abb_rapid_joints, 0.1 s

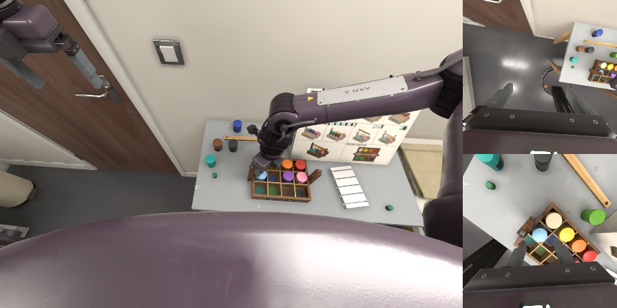R joints 93 32 -120 112 -62 -8 -56, 384 -117 122, 0 0 -100, 70 -72 0, 56. L joints -10 139 22 109 -77 47 129, 421 334 472, 0 0 -100, 0 -100 0, 110. Torso joints 887. Base. Head 0 62. Camera 120 1 728, 47 0 -88, 0 -100 0
T_ROB_R: MoveAbsJ [92.8,31.6,-120.2,112.0,-62.0,-8.4,-56.5], vmax, fine, tool0;
T_ROB_R: g_MoveTo 56.0;
T_ROB_L: MoveAbsJ [-9.5,138.9,22.3,108.7,-77.1,47.2,128.6], vmax, fine, tool0;
T_ROB_L: g_MoveTo 110.0;
Set_torso [886.5];
Set_base [0.0,0.0,0.0];
Set_head [0.0,62.0];

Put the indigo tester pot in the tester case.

T_ROB_R: MoveAbsJ [96.7,31.2,-116.2,112.7,-66.6,-3.5,-52.6], vmax, fine, tool0;
T_ROB_L: MoveAbsJ [-9.7,138.9,22.3,108.5,-77.1,47.2,128.6], vmax, fine, tool0;
Set_base [-0.1,-0.1,0.0];
Set_head [0.1,62.0];
